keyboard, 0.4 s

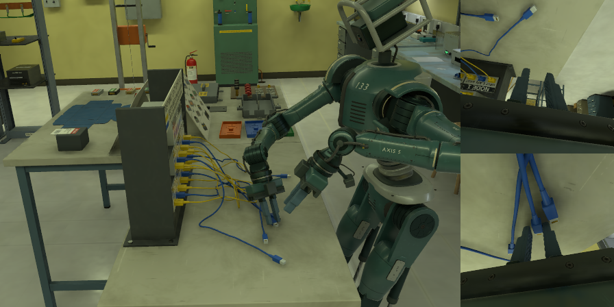R 107 737 1304, 22 89 -40, 87 0 49, 19. L 128 557 1058, -58 81 7, -13 -1 -99, 25. Base. Camera 1615, -1 37 93, 100 3 0

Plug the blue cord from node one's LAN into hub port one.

R> a3 w5
